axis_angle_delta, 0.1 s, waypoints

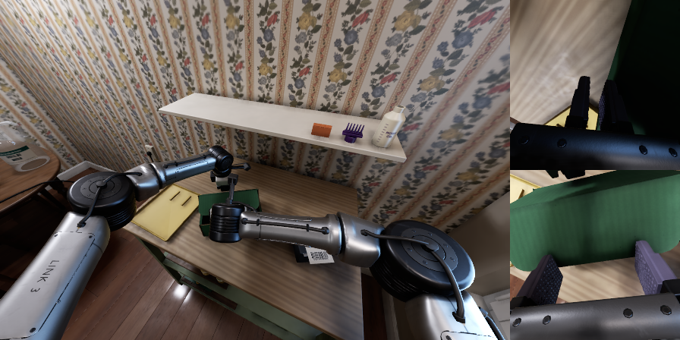R 532 177 179, 62 26 -74, 39 -92 0, 88. L 702 276 98, 14 6 -99, -91 -39 -15, 16. Base. Camera 241 21 633, 73 19 -65, 26 -97 0

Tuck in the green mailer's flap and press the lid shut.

right position: -0.2 0.1 0.4; rotation: -0.53 0.83 -0.17 0.3; gripper: 8.8
left position: -4.1 -0.2 4.6; rotation: -0.65 -0.35 0.67 0.5
base: 0.1 0.0 0.0
